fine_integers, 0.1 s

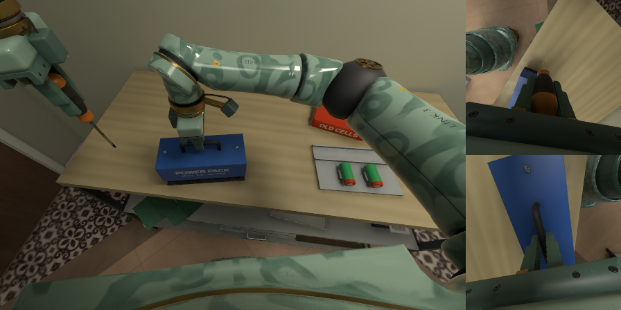R 429 56 144, 0 0 -100, -100 1 0, 11. L 431 267 292, 0 0 -100, 98 18 0, 28. Base. Camera 143 -6 521, 54 -5 -84, -9 -100 0
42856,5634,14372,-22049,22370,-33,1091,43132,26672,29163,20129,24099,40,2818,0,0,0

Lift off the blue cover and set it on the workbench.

42881,5587,14992,-22028,22360,-41,0,43096,26640,29218,20128,24100,46,15,10,-10,1
